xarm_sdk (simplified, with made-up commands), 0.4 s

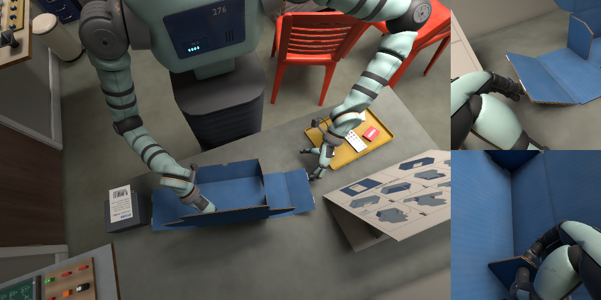R 450 -153 44, 16 -17 -97, 76 65 1, 0, tips 14 29 89, 17 42 89, 5 39 50. L 377 220 30, -12 -57 -82, -99 14 5, 81, tips 13 10 103, 18 -89 104, 3 -89 105. Base. Camera 555 -33 803, -38 -1 -93, 25 96 -11
right.set_servo_cartesian([450.4, -153.0, 43.8, 179.2, 13.8, 130.0])
right.set_gripper_position(0)
right.move_thumb(13.6, 29.3, 88.8)
right.move_index(16.6, 41.6, 89.4)
right.move_middle(5.3, 38.6, 50.4)
left.set_servo_cartesian([377.3, 220.3, 30.4, 176.6, -35.1, -95.9])
left.set_gripper_position(850)
left.move_thumb(12.7, 10.3, 103.2)
left.move_index(17.6, -89.3, 104.1)
left.move_middle(3.4, -89.5, 104.9)
base.move(0.0, 0.0, 0.0)

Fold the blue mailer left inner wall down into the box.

right.set_servo_cartesian([450.3, -154.2, 28.1, 179.5, 13.4, 130.2])
right.move_thumb(17.1, 49.0, 78.6)
right.move_index(19.9, 26.5, 78.7)
right.move_middle(5.3, 37.9, 52.2)
left.set_servo_cartesian([371.6, 170.0, 21.2, 178.5, -34.8, -96.8])
left.move_thumb(12.9, 9.8, 103.4)
left.move_index(16.9, -89.6, 104.0)
left.move_middle(3.4, -89.7, 104.9)
base.move(0.2, -0.1, 0.0)
